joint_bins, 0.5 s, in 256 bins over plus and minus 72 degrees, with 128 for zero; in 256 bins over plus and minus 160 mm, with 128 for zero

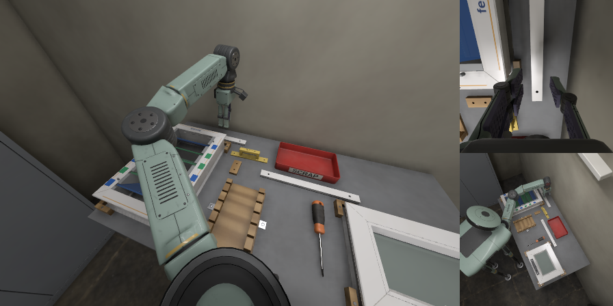R joints -32 105 82 68 80 103 77, 836 -28 116, 2 2 -100, 90 -43 0, 41. Torso joints 575. Base. Head -4 44. Camera 238 -6 488, 72 -5 -70, -7 -100 0

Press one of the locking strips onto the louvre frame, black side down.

125 121 132 116 132 123 143 74 128 128 128 128 128 128
